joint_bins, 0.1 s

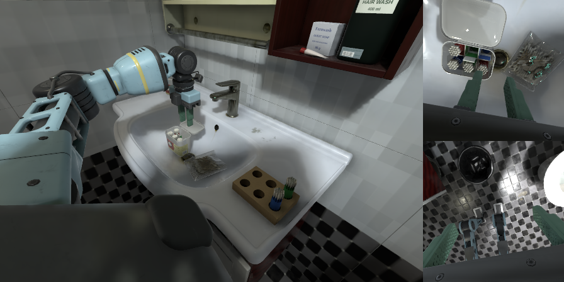R joints 141 39 -84 121 110 -98 83, 408 -142 958, 0 0 -100, 0 -100 0, 110. L joints 112 89 -70 86 87 -98 10, 419 638 866, -1 3 -100, 23 -97 -3, 33. Torso joints 295. Base. Head 59 36. Camera 192 75 1211, 41 69 -59, 86 -51 0

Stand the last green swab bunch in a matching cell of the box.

128 128 128 128 128 128 128 255 128 126 131 141 130 125 142 76 128 128 128 128 128 128
